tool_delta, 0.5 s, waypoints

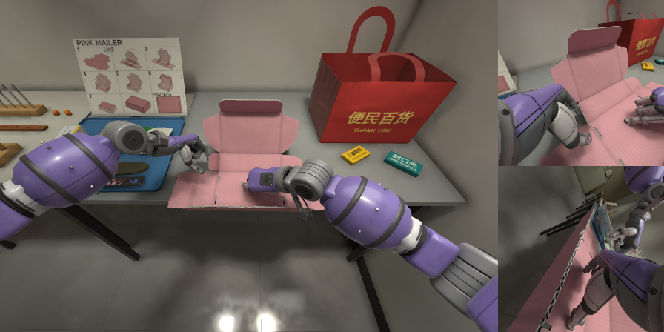R 38 492 350, 6 84 54, -99 -1 12, 62, tips 10 -4 125, 15 102 125, 6 44 74, -10 40 66. L -135 437 395, 46 88 -13, -30 1 -96, 23, tips 15 -21 124, 15 -75 126, 6 -43 73, -10 -40 66. Base. Head 0 49. Camera 1265, 0 75 66, 100 0 0

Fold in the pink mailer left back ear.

R506499510500502500502t509500501i501502500m500500499r500500500 L524488513506477535501t500500500i500501500m500500501r500500500 B501500500 E498501
